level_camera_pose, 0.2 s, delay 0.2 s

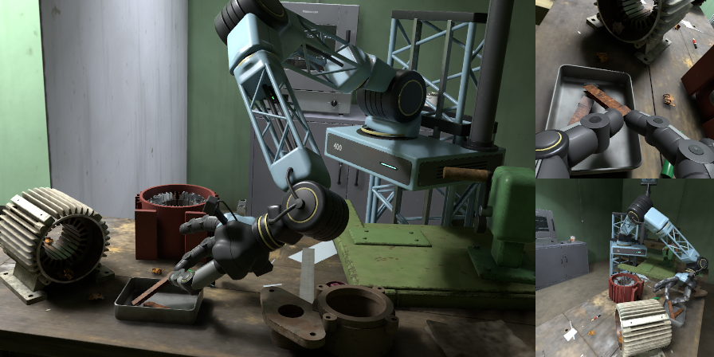R -129 443 906, -78 55 30, 18 -26 95, 1, tips 0 -14 174, 30 95 176, 0 11 178, -30 94 176. Camera 505, 1 28 96, 100 -5 0
R468611477422555530518474595001t500500500i500500500m500500500r500500500

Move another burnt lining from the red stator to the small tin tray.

R468612477422555530518474595000t500505498m500489496
